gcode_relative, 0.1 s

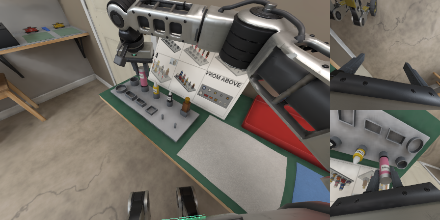R 552 49 100, 30 -6 -95, 20 98 0, 28. L 272 419 135, 0 0 -100, 0 100 0, 110. Base. Head -5 48. Camera 119 -7 343, 67 -6 -74, -9 -100 0

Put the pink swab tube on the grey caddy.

T1 G91 G1 X-0.8 Y0.0 Z-1.0 A0.0 B0.0 C0.0 S24.6
